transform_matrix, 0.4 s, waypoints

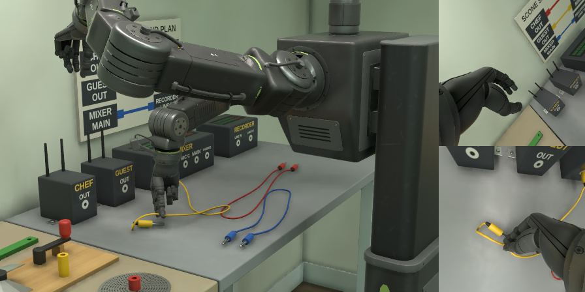R 392 194 34, -42 41 -81, 66 -47 -59, 0, tips 12 30 106, 19 40 105, 7 41 107, -9 36 47, -18 35 43. L 503 314 361, 17 -3 -98, -97 18 -17, 25, tips 13 -21 104, 20 -58 106, 5 -58 105, -9 -34 55, -18 -33 50. Base. Camera -542 1202 533, 59 -77 -25, -80 -60 -1
right matrix: 0.622 0.658 -0.424 0.392 0.780 -0.472 0.411 0.194 0.070 -0.587 -0.807 0.034; gripper: 0.000; thumb: 0.012 0.030 0.106; index: 0.019 0.040 0.105; middle: 0.007 0.041 0.107; ring: -0.009 0.036 0.047; little: -0.018 0.035 0.043
left matrix: -0.180 -0.968 0.172 0.503 -0.984 0.178 -0.029 0.314 -0.003 -0.174 -0.985 0.361; gripper: 0.025; thumb: 0.013 -0.021 0.104; index: 0.020 -0.058 0.106; middle: 0.005 -0.058 0.105; ring: -0.009 -0.034 0.055; little: -0.018 -0.033 0.050
base: 0.000 0.000 0.000

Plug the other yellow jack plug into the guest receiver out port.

right matrix: 0.625 0.659 -0.419 0.361 0.778 -0.478 0.407 0.198 0.068 -0.580 -0.812 0.030; thumb: 0.014 0.049 0.099; index: 0.018 0.035 0.103; middle: 0.004 0.032 0.101; little: -0.018 0.034 0.044
left matrix: -0.177 -0.969 0.172 0.503 -0.984 0.175 -0.026 0.315 -0.005 -0.173 -0.985 0.362; index: 0.021 -0.058 0.106; ring: -0.009 -0.035 0.054; little: -0.018 -0.033 0.049
